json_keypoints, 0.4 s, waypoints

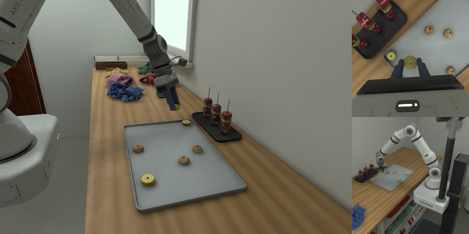R 582 119 121, 28 -25 -93, -65 -76 1, 37. Base. Camera 334 -575 412, 31 85 -42, 94 -33 4
{"arm": {"points": [548.7, 149.8, 232.0, 600.6, 141.0, 120.5, 564.0, 97.9, 121.2]}, "base": [0.0, 0.0, 0.000]}

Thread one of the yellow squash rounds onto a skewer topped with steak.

{"arm": {"points": [623.4, 175.6, 287.1, 674.6, 182.2, 175.5, 654.1, 132.1, 176.2]}, "base": [0.4, 0.0, 0.000]}
